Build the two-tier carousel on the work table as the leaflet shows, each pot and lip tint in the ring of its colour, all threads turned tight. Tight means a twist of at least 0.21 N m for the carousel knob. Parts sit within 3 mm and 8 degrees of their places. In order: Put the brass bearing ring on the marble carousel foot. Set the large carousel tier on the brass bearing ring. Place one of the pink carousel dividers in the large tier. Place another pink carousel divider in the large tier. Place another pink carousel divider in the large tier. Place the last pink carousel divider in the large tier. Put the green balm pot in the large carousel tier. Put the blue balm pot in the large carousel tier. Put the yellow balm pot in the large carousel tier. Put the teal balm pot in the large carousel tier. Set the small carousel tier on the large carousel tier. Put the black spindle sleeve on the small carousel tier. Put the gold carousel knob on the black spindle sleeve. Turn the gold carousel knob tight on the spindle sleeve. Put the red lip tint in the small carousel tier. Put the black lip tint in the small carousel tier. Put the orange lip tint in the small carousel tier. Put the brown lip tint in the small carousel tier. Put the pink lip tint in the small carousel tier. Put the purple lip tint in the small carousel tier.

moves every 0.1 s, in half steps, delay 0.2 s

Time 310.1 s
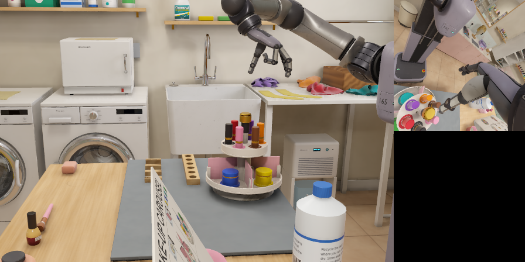C515 R547538539500600500590500457081t512489603i520589604m505590606r492534556e572502602

hold
hold
hold
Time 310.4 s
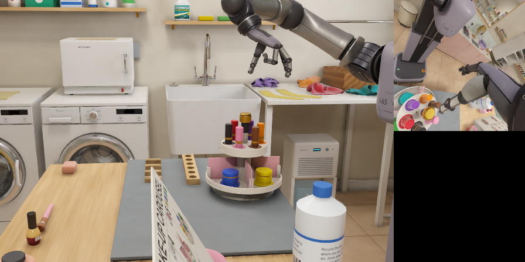C515 R547538539500600500590500457081t512489603i520589604m505590606r492534556e572502602

done
